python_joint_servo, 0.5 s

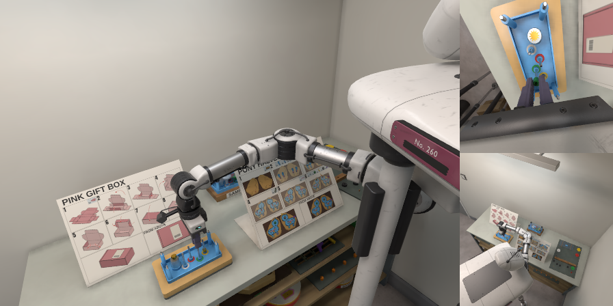R joints -41 94 -95 81 -85 86 3, 333 585 101, 0 0 -100, 88 47 0, 12. Torso joints 661. Base. Camera -270 436 730, 89 2 -46, -3 -100 -9
arm.servo_j([-0.708, 1.644, -1.650, 1.415, -1.483, 1.503, 0.058])
arm.gripper.move(0.012)
torso.move(0.661)
base.move(0.000, 0.000, 0.000)

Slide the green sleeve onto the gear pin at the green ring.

arm.servo_j([-0.709, 1.629, -1.663, 1.415, -1.497, 1.488, 0.058])
arm.gripper.move(0.000)
